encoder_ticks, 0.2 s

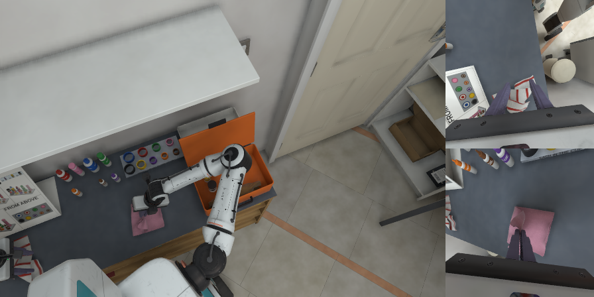R joints 94 59 -119 125 76 -43 92, 393 -143 59, 17 40 -90, -36 -82 -44, 4. L joints 111 46 -121 94 104 -73 -71, 493 271 132, 0 0 -100, -92 40 0, 53. Torso joints 357. Base. Camera -13 -242 1281, 31 -26 -91, -65 -76 -1
3123,2716,699,3469,2918,1564,3092,4,3308,2570,668,3120,3228,1213,1242,53,357,0,0,2048

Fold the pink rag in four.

3088,2764,684,3466,2902,1619,3042,4,3308,2569,668,3121,3227,1213,1242,53,357,0,0,2048
